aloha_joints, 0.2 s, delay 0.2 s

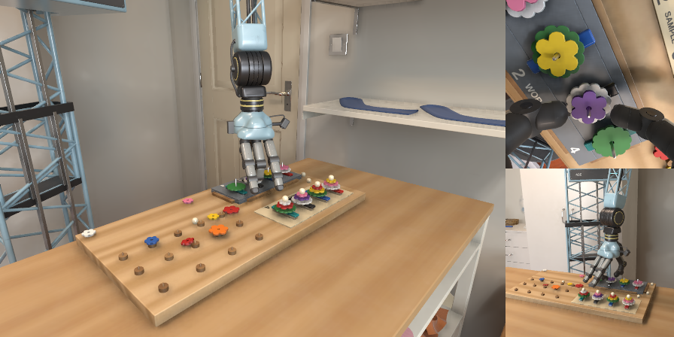R joints -19 74 -15 102 71 13 1, 639 55 60, 1 -2 -100, 54 -84 3, 40, tips 0 -33 158, 30 124 157, 0 30 160, -30 123 159. Torso joints 880. Camera 895 -757 373, -28 90 -32, 95 30 -1
[-0.328, 1.289, -0.255, 1.779, 1.235, 0.231, 0.025, 0.26, 0.000, -0.033, 0.158, 0.030, 0.124, 0.157, 0.000, 0.030, 0.160, -0.030, 0.123, 0.159, 0.880]

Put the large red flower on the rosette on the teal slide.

[-0.284, 1.238, -0.256, 1.824, 1.223, 0.228, -0.057, 0.26, 0.000, -0.033, 0.158, 0.030, 0.124, 0.157, 0.000, 0.031, 0.160, -0.030, 0.125, 0.156, 0.882]
